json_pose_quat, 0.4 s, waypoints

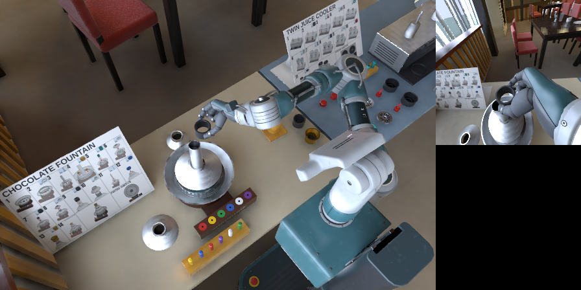R 493 75 350, 18 68 -71, 97 -26 0, 30, tips 16 15 124, 15 75 125, 7 45 63, -11 42 56, -22 41 51. Base. Camera -21 362 1222, 43 -28 -86, -59 -81 -3
{"arm": {"position": [0.493, 0.075, 0.350], "rotation": [0.229, -0.735, -0.563, -0.301], "gripper": 0.030, "thumb": [0.016, 0.015, 0.124], "index": [0.015, 0.075, 0.125], "middle": [0.007, 0.045, 0.063], "ring": [-0.011, 0.042, 0.056], "little": [-0.022, 0.041, 0.051]}, "base": [0.000, 0.000, 0.000]}

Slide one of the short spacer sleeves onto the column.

{"arm": {"position": [0.488, 0.114, 0.339], "rotation": [0.230, -0.734, -0.563, -0.302], "gripper": 0.015, "thumb": [0.017, 0.033, 0.121], "index": [0.017, 0.057, 0.121], "ring": [-0.011, 0.043, 0.056], "little": [-0.021, 0.040, 0.052]}}
